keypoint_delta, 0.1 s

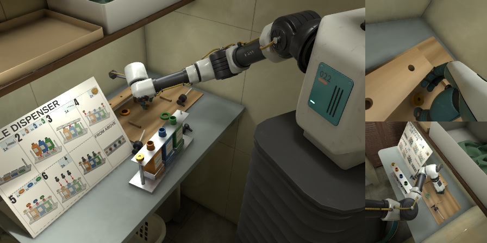R -150 766 1065, 0 100 0, 26 0 96, 38, tips 15 20 125, 23 74 125, 6 73 125, -10 40 66, -21 39 60. Base. Camera 808, 0 63 77, 100 0 0

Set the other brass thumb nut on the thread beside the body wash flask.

R500510500501500504498500495t500500499i500500500m500500500r500500499l500500500 B500500500
